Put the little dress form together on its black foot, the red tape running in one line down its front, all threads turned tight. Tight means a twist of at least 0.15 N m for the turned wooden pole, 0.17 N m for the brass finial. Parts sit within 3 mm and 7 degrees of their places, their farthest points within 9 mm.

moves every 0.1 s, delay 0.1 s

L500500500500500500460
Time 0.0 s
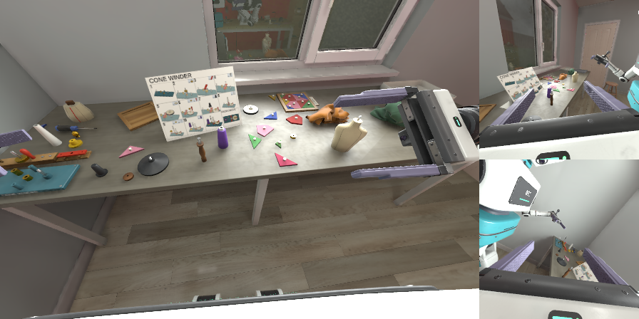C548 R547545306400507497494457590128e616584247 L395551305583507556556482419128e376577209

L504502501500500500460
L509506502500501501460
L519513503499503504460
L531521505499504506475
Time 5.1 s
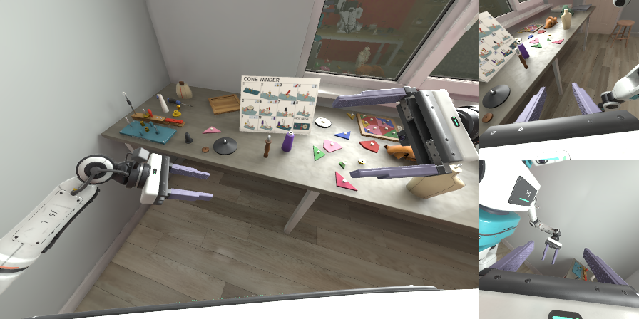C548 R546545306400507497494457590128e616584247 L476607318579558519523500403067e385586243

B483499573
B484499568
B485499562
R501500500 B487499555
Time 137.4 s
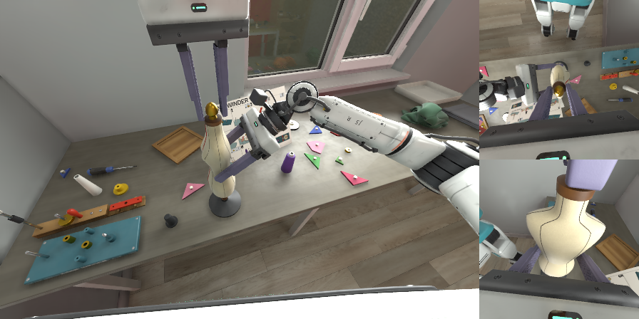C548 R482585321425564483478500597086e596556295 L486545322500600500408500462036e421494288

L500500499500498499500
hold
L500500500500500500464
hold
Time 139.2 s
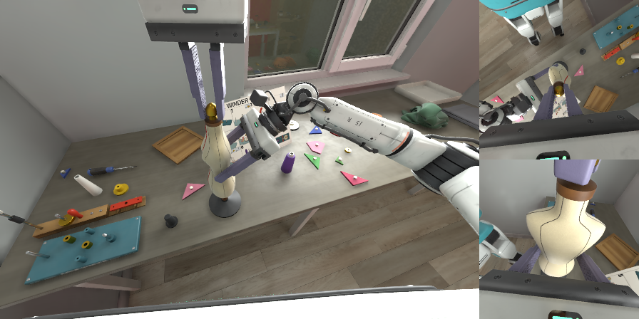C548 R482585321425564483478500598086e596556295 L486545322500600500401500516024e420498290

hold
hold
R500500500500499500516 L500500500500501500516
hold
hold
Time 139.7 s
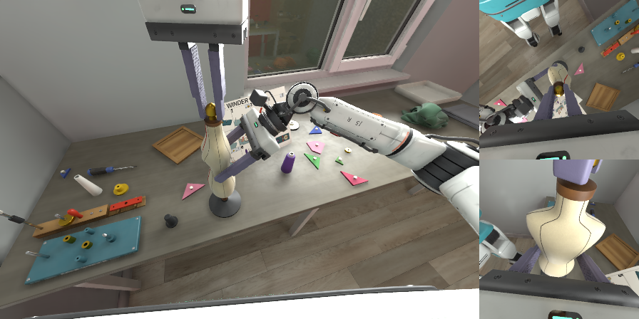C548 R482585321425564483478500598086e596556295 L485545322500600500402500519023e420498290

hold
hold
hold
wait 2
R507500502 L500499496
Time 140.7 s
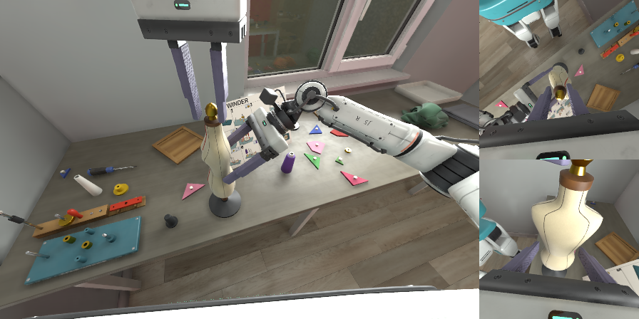C548 R489585322425564483478500597102e601556292 L484544317500600500402500520039e418496288

R538478481 L476495462499500500540e468494481
R528474473 L474498466499500500540e469499483
R519474470 L477500473499500500540
R512480477 L484501482499500500525
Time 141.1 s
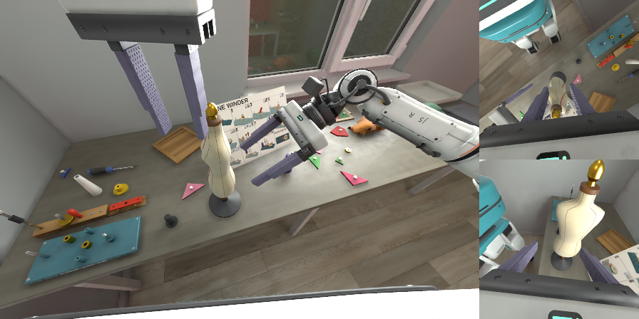C548 R506576315425564483478500598120e614551282 L475541302501600500402501520065e405492279

R507488485 L490501489
R503495493
hold
hold
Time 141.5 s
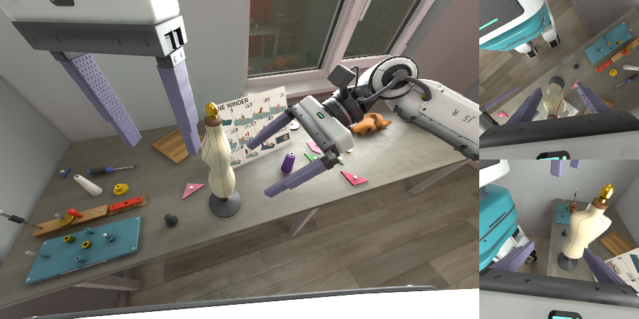C548 R509570308425564483478500598128e619548278 L470541296501600500402501520090e399493276

hold
hold
hold
hold
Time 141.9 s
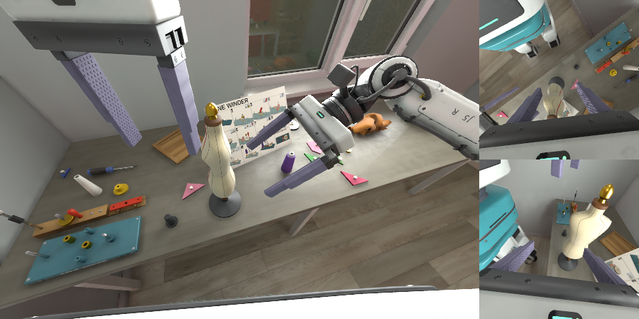C548 R509570308425564483478500597128e619548278 L470541296501600500402501520090e400493276

hold
hold
hold
hold
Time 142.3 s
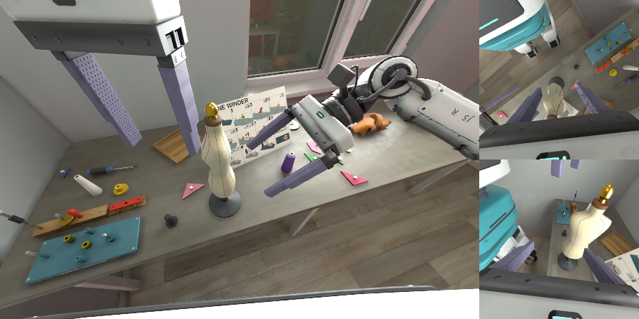C548 R509570308425564483478500597128e618548278 L470541296501600500402501520090e400493277

hold
hold
hold
hold
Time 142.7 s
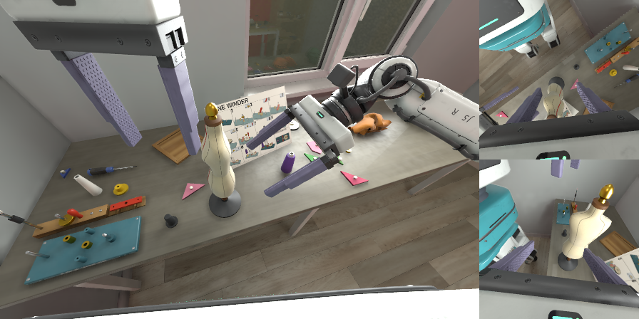C548 R509570308425564483478500597128e618548278 L470541296501600500402501520090e400493276

done
